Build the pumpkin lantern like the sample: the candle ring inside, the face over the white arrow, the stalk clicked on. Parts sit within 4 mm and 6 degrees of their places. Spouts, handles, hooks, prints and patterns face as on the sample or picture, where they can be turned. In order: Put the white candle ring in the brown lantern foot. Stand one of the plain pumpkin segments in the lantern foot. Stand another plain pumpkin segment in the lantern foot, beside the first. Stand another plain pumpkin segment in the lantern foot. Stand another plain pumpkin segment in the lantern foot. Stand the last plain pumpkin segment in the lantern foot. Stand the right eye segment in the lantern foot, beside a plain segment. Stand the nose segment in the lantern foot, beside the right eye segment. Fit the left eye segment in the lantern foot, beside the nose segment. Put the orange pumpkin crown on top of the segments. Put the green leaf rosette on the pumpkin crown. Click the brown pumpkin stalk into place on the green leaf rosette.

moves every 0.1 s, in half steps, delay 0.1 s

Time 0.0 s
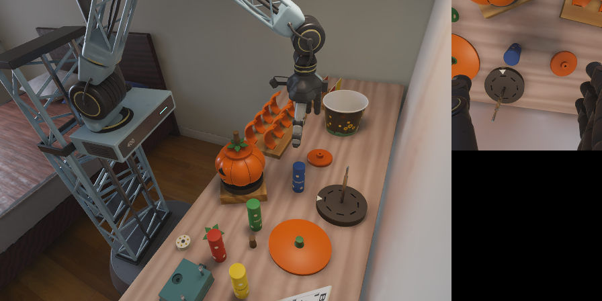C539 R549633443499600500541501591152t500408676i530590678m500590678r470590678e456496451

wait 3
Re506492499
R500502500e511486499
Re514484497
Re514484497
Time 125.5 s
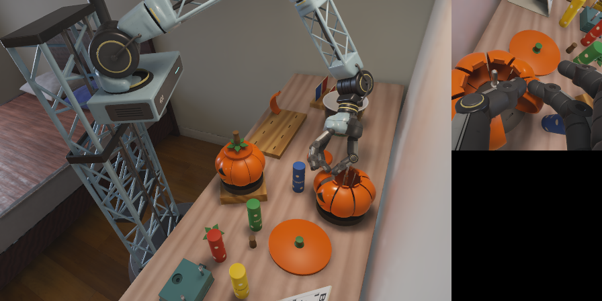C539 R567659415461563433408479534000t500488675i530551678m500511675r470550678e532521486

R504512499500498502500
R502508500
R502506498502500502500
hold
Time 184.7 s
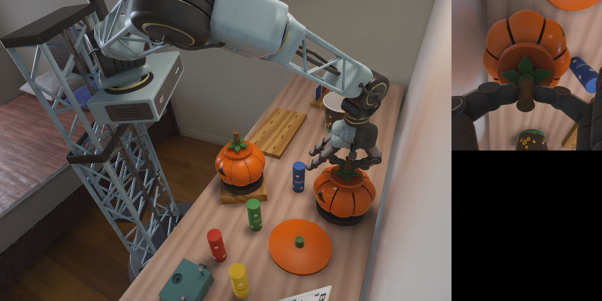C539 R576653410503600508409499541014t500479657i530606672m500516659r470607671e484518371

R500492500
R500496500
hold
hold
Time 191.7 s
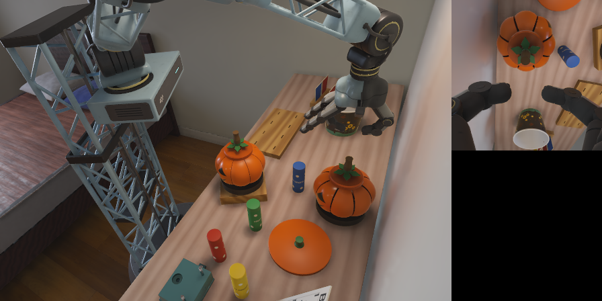C539 R575621410503600509409499541038t500468657i530624657m500530660r470625656e473500374

hold
hold
hold
hold
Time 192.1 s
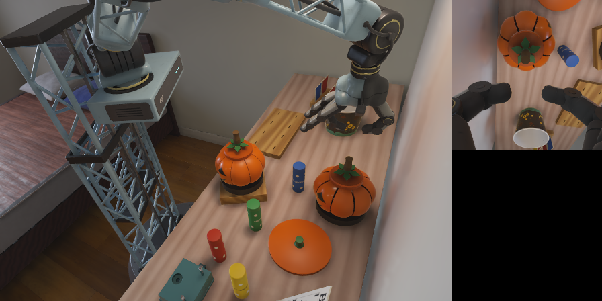C539 R575621410503600509409499541038t500468657i530624657m500530660r470625656e473500374

hold
hold
hold
hold
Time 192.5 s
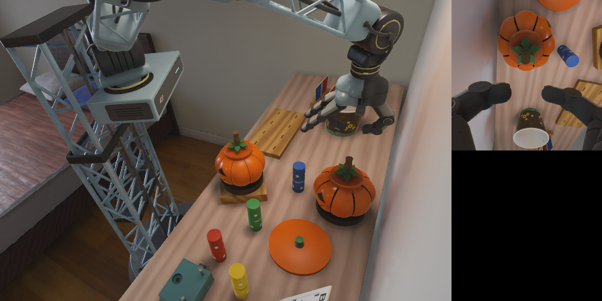C539 R575621410503600509409499541038t500468657i530624657m500530660r470625656e473500374

done
